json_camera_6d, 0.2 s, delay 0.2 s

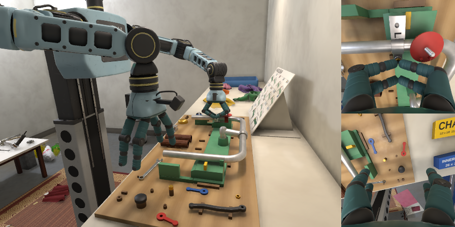R -47 80 475, 5 96 27, -54 25 -80, 112, tips 19 -66 131, 19 66 131, -19 66 131, -19 -66 131. L 203 28 953, 1 99 16, 93 5 -36, 0, tips 19 8 109, 19 -9 110, -19 -7 109, -19 7 109. Base. Camera 364, -6 -96 -26
{"right": {"position": [-0.047, 0.080, 0.475], "rotation": [0.840, 0.102, -0.534, -0.541, 0.253, -0.802], "gripper": 0.112, "thumb": [0.019, -0.066, 0.131], "index": [0.019, 0.066, 0.131], "middle": [-0.019, 0.066, 0.131], "ring": [-0.019, -0.066, 0.131]}, "left": {"position": [0.203, 0.028, 0.953], "rotation": [0.367, -0.152, 0.918, 0.930, 0.046, -0.365], "gripper": 0.000, "thumb": [0.019, 0.008, 0.109], "index": [0.019, -0.009, 0.110], "middle": [-0.019, -0.007, 0.109], "ring": [-0.019, 0.007, 0.109]}, "base": [0.000, 0.000, 0.000]}

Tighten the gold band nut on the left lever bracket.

{"right": {"position": [-0.047, 0.080, 0.475], "rotation": [0.840, 0.103, -0.533, -0.541, 0.253, -0.802], "gripper": 0.112, "thumb": [0.019, -0.066, 0.131], "index": [0.019, 0.066, 0.131], "middle": [-0.019, 0.066, 0.131], "ring": [-0.019, -0.066, 0.131]}, "left": {"position": [0.194, 0.027, 0.962], "rotation": [0.848, -0.065, 0.526, 0.527, 0.199, -0.826], "gripper": 0.000, "thumb": [0.019, 0.003, 0.105], "index": [0.019, 0.000, 0.103], "middle": [-0.019, 0.000, 0.103], "ring": [-0.019, 0.000, 0.103]}, "base": [0.000, 0.000, 0.000]}
